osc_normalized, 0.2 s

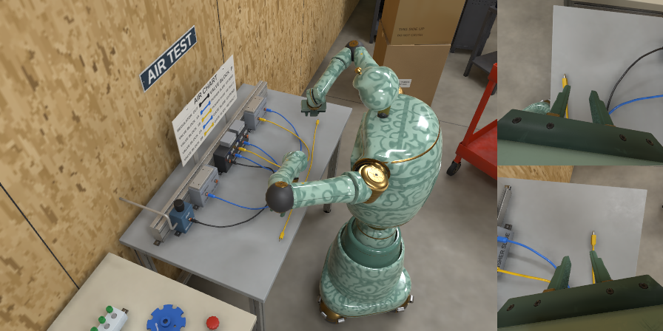R 400 -334 108, 17 -48 -86, -95 -32 0, 36. L 373 272 108, 16 50 -85, 96 -29 1, 36. Base. Camera 75 1181 1358, 28 -63 -72, -93 -35 -6

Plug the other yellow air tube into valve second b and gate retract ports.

[-0.078, -0.092, -0.062, -0.003, 0.002, -0.191, 0.34, -0.098, 0.022, -0.061, 0.001, 0.000, 0.215, 0.34, 0.000, 0.000, 0.000]
